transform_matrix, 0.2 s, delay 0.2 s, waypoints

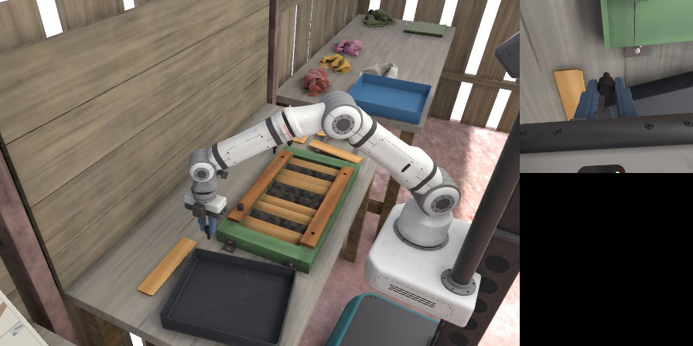R 594 380 886, -1 -1 -100, -100 -9 1, 21. Base. Camera 13 1078 1733, 41 -70 -58, -86 -52 2
matrix: 0.093 -0.996 -0.007 0.594 -0.996 -0.093 -0.010 0.380 0.009 0.008 -1.000 0.886; gripper: 0.021
base: 0.000 0.000 0.000

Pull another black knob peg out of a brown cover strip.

matrix: 0.099 -0.995 -0.001 0.595 -0.995 -0.099 -0.003 0.381 0.003 0.001 -1.000 0.853; gripper: 0.000
